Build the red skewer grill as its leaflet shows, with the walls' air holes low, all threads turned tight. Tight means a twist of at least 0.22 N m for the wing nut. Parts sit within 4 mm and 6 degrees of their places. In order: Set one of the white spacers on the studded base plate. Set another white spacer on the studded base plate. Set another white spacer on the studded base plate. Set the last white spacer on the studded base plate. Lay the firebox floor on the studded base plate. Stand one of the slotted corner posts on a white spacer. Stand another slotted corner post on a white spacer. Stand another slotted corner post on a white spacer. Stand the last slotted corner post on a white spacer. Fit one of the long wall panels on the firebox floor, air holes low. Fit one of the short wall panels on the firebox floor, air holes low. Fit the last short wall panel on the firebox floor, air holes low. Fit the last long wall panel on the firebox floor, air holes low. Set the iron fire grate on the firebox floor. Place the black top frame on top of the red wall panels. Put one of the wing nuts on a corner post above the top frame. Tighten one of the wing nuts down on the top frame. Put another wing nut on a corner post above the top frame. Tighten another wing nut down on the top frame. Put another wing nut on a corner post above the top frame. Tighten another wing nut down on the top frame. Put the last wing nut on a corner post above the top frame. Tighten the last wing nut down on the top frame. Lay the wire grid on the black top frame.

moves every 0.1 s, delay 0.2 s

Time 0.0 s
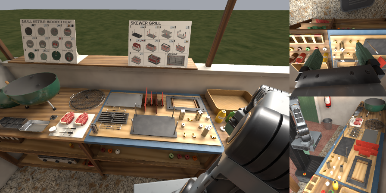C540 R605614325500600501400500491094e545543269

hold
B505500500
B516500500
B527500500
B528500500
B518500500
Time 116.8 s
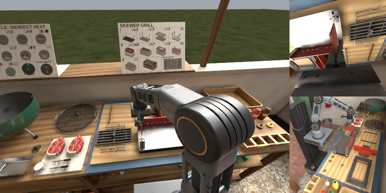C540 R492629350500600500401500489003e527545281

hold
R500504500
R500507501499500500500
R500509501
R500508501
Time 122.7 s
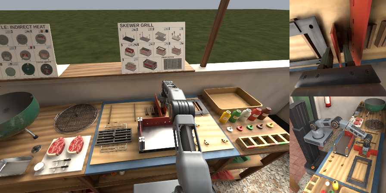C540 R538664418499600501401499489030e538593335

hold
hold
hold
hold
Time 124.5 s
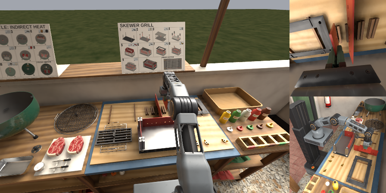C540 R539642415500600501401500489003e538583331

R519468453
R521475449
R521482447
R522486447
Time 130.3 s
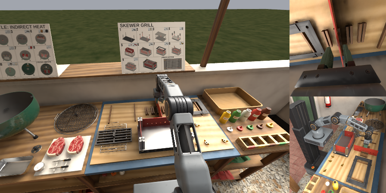C540 R526652416500600500401500489030e532588333

hold
hold
hold
R500510500
R501521501
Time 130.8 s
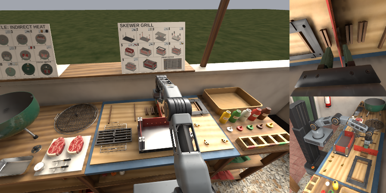C540 R526653416500600500401500489030e532588333

R501527501
R500525500
R500515500
hold
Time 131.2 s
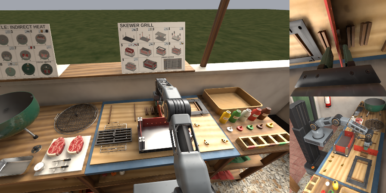C540 R526663417500600500401500489030e532592334

R500500500
R500500500500500500470
hold
hold
hold
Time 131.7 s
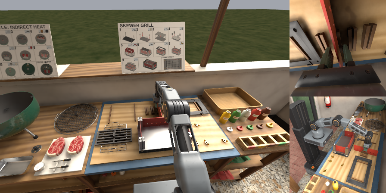C540 R526664417500600500401500489030e532592335

hold
hold
hold
hold
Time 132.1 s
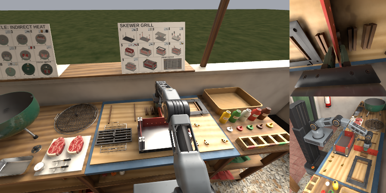C540 R526664417500600500401500489009e532592335

hold
hold
R500488500
R500476500
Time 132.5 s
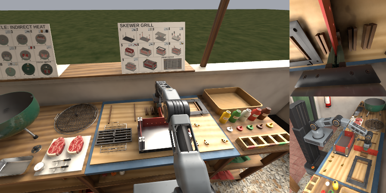C540 R526664417500600500401500489003e532592335

R500467500
R500463499
R500457498500499500500
R500453495500497500500
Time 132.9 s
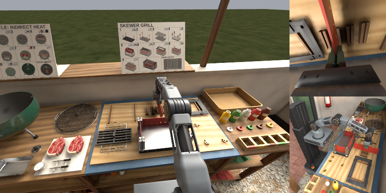C540 R526652416500600500401500489003e532588333

R501450487500493499500
R501450478500487499500
R501455465500480500500
R502465455500475500500
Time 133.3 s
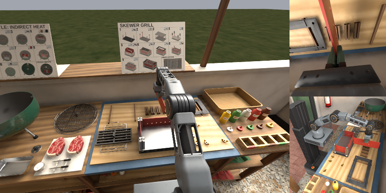C540 R526631411500600501402501478003e532576326

R503475448500472500500
R503482445499469500500
R502489443499468500500
R502493441499467500500
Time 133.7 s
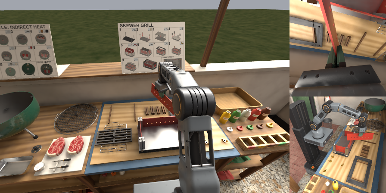C540 R527619390500600501419501441003e533556306

R502497441499467500500
R503500441499467500500
R503504442499467499500
R502508442499467499500
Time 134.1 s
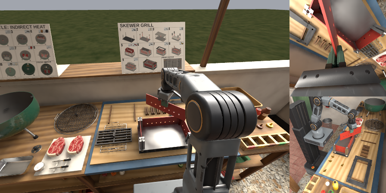C540 R528618365500600501456501410003e535545283

R502513444499468500500
R502517449499471500500
R502521465499480500500
R501521482500490500500
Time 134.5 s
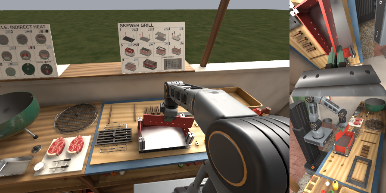C540 R529623342500600501501501400003e537542263

R501514494500496500500
R500505498
hold
hold
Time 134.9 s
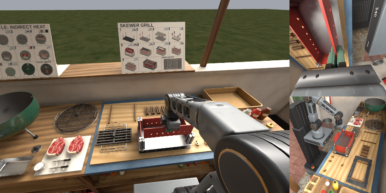C540 R529629337501600501511501401003e537542261

R500502501499500500500
R500506501
R499508501
R500507500
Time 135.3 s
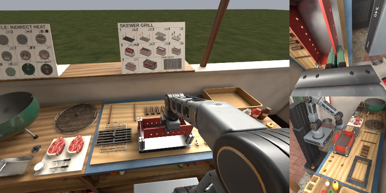C540 R529631337501600500511500401003e537542262

R500506500
R500506500
R500504500
hold
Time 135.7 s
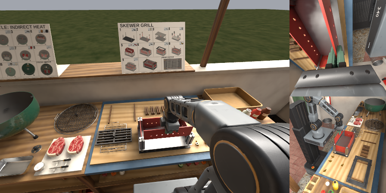C540 R529634337501600500511500401003e537542264

hold
hold
R500513500
R500528500
R500536500
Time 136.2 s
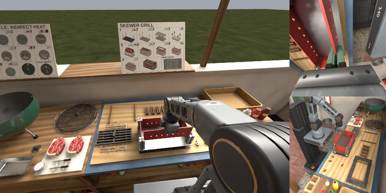C540 R529636338501600500511500401003e536542266

R500535500
R500527499
R500515500
R500506500
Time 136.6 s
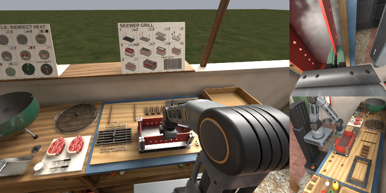C540 R529651337501600500511500401003e535543276

R500502500500500500521
hold
hold
hold
hold
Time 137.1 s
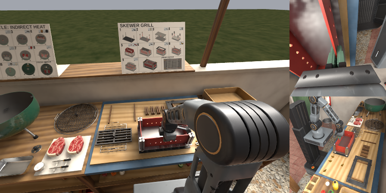C540 R529653338500600500511500401003e535543277

hold
hold
hold
hold
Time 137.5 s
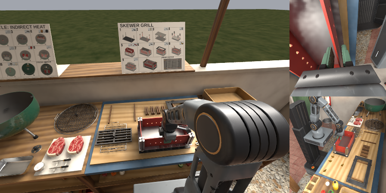C540 R529653338501600500511500401024e535543277

hold
R500487500
R498473501500501500500
R487465503500507500500
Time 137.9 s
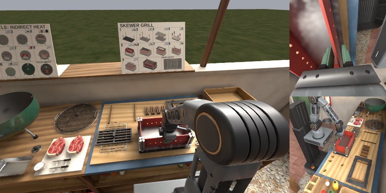C540 R529651337501600500511500401024e535543275

R473465506500515500514
R457474511500524500500
R446486513500530500500
R439496515500533500500
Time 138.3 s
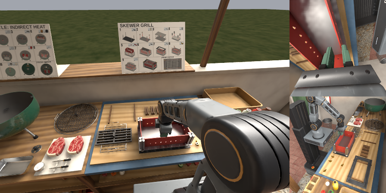C539 R518637340501600500490501401024e535542270

R438501515500534501500
R438506514500534501500
R439509514500534501500
R439513514500534500500
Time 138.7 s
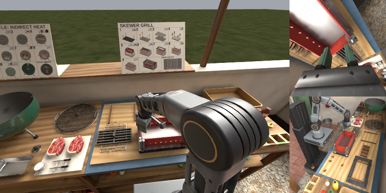C540 R492636346500600500444500417038e527545281

R439516515500533500500
R440520514500533501500
R443524513501532501500
R449532512501528501500
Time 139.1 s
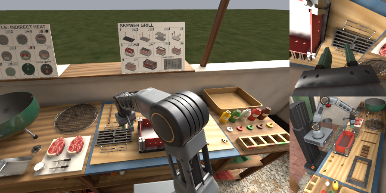C540 R466642352500600499411500454038e512553293

R456539511500524501500
R471539508500516501500
R486533504500508501500
R495520501501503501500
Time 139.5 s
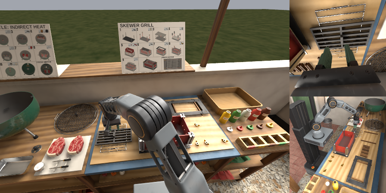C540 R448657356500600499401500487038e499565302

hold
hold
hold
R501512500
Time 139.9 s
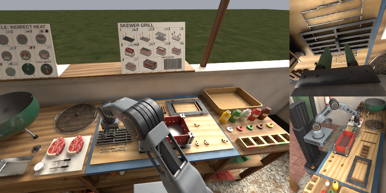C540 R447662356499600500401499489038e497568304

R501523500
R500529500
R500526500
R500516500
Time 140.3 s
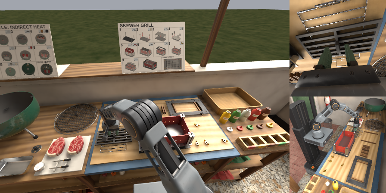C540 R447670356499600500401499489038e495571306

hold
hold
R500499500500500500462
hold
hold
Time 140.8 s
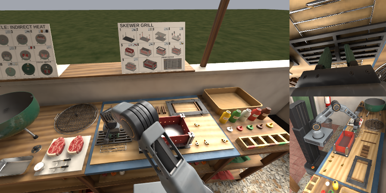C540 R447674356499600500401499489038e494573307

hold
hold
hold
hold
hold
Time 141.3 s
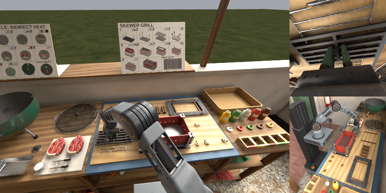C540 R447674356499600500401499489013e494573307

hold
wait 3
R501491500
R501480500
R500465501
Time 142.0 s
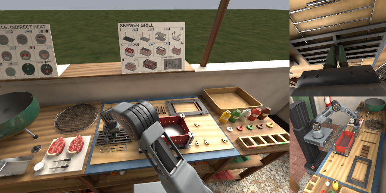C540 R447673356500600500401500489010e494572307

R500453501
R503444500
R508440500
R515440500
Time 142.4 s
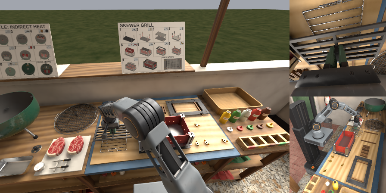C540 R448656356500600500401499489010e499565302

R523443500
R535450499
R544458499
R552470498
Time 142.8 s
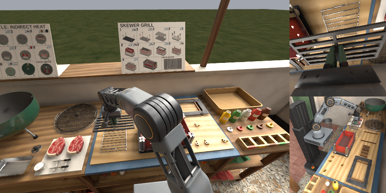C540 R458632356499600500401499489010e510555294

R558480498
R561489498
R561496499
R561502499
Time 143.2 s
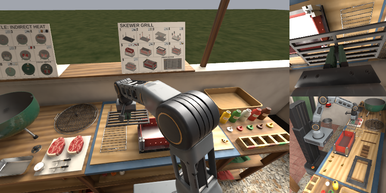C540 R481624355499600500401499489010e522547286

R561506499
R560510498
R558515498
R553519498
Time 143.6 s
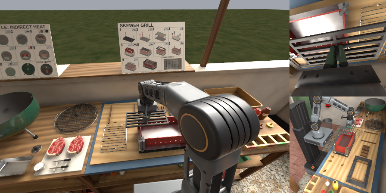C540 R507627355499600500401499489010e531544280

R546521499
R531520499
R517517499
R507510500
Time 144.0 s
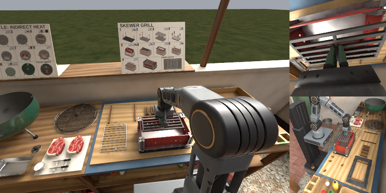C540 R526636355499600500401499489010e534544281

hold
hold
hold
R499503500
R499510500499501500500
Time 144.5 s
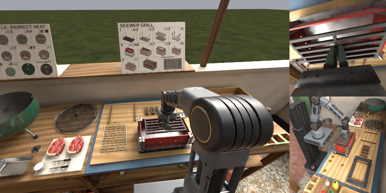C540 R527639355500600500401500489010e535545283

R499518500
R500524500
R500530499
R500532499
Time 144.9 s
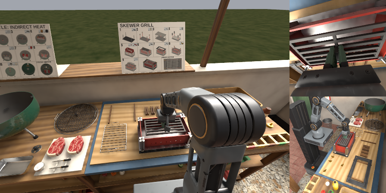C540 R527646355500600499400500490010e534546288

R500528499
R500521500
R500513500
R500508500
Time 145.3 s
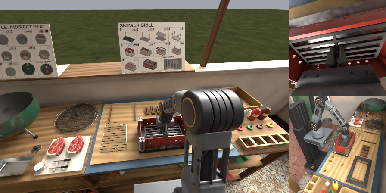C540 R527660355500600499400500490010e533550296

R500502499
R500501499500500500524
R500500500500500500500
hold
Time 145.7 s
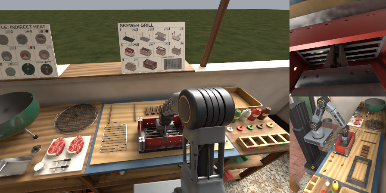C540 R527663355500600500401500490010e533551298

hold
hold
hold
hold
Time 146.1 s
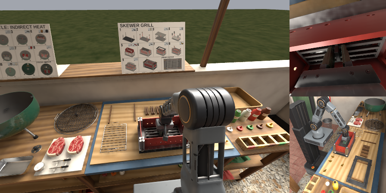C540 R527663355500600500401500490031e533551298

hold
R501488500
R504475502500502500500
R511463508500508500500
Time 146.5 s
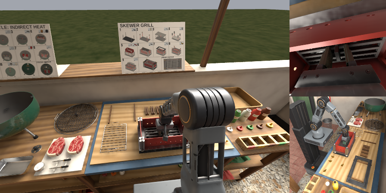C540 R527662355500600499401500490034e533550297

R518457516500514500522
R527459524500520500500
R534467529500525500500
R540476534500529499500
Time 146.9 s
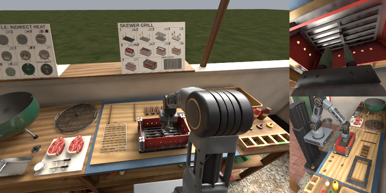C540 R537643363499600500401499514042e536547291

R543482536500531499500
R544488537500532500500
R545492538500532500500
R545498538500533499500
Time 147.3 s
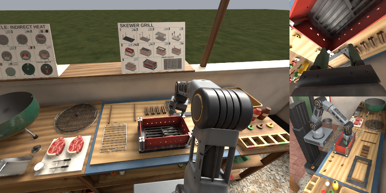C540 R553636376499600500414500552056e542552299

R545503538501533499500
R544510538501532499500
R543516537501531500500
R539526534500529500500
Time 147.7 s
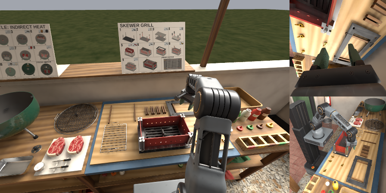C540 R572637392500600500449500586056e551563313

R535535530500525499500
R526545522501519499500
R516550515501513500500
R508543508501506500500
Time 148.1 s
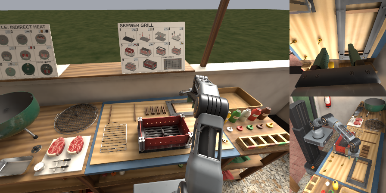C540 R587651404499600500483500599056e560582326

R503533504501502499500
R500517501
R499506500500500500500
hold
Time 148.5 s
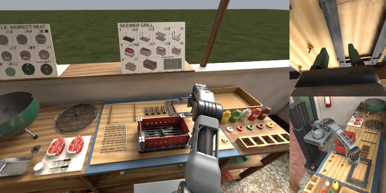C540 R589665406500600501490499599056e562590330

hold
R499512500
R499524500
R499530500
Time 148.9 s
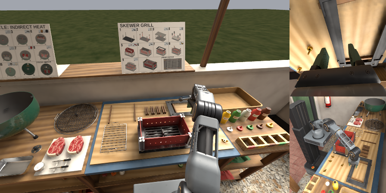C540 R589666407500600501490499599056e562591330

R500526500
R500516499
R500505500
hold
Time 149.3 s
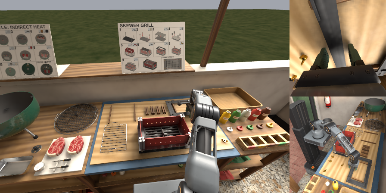C540 R589677406500600500490500599056e562596332

R500500500500500500460
R500500500500500500460
R500500500500500500460
R500500500500500500460
R500500500500500500460
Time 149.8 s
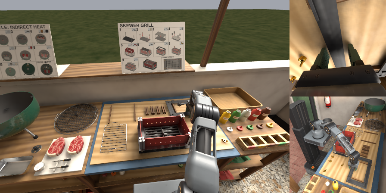C540 R589677406500600500490499599045e562596332

R500500500500500500463
hold
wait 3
R500490500
R500479500
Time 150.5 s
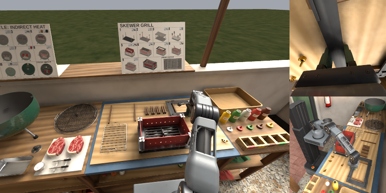C540 R589677406500600500490500599033e562596332

R499466500
R497456497
R492448491
R485446483
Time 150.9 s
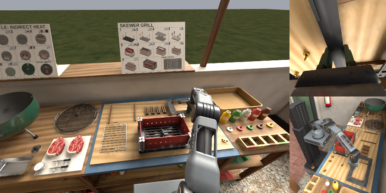C540 R589667406500600500490500599033e561589329

R478451475
R472457467
R467465461
R464471458
